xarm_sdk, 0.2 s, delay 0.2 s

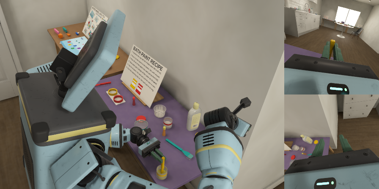R 560 -308 487, 80 16 -57, 21 -98 1, 50. L 393 -75 125, 16 -99 0, -99 -16 0, 13. Base. Camera -82 -708 1127, 39 69 -61, 87 -49 0
right.set_servo_cartesian([560.0, -307.9, 487.1, 178.8, -55.0, 12.9])
right.set_gripper_position(383)
left.set_servo_cartesian([393.2, -74.8, 125.5, -24.8, -89.7, 124.3])
left.set_gripper_position(97)
base.move(0.0, 0.0, 0.0)

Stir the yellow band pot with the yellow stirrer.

right.set_servo_cartesian([559.8, -307.4, 487.3, 178.7, -55.0, 13.0])
left.set_servo_cartesian([393.2, -74.6, 125.2, -35.9, -89.8, 135.5])
left.set_gripper_position(0)
base.move(0.0, 0.1, 0.0)
